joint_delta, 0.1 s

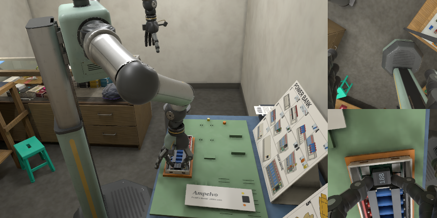R joints 87 88 -125 130 -62 -24 -23, 264 -405 42, -3 -4 -100, -86 51 1, 24, tips 0 -22 145, 23 79 145, 0 20 146, -23 78 145. L joints -28 133 30 129 -61 25 -113, 414 298 302, 0 0 -100, 0 -100 0, 126, tips 0 76 145, 23 -74 147, 0 -74 147, -23 -74 147. Torso joints 796. Base. Camera 0 -1123 735, 26 83 -50, 94 -34 -7

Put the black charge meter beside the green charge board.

R500500500500500500500504t500497500i500500500m500502500r500500500 B500500500
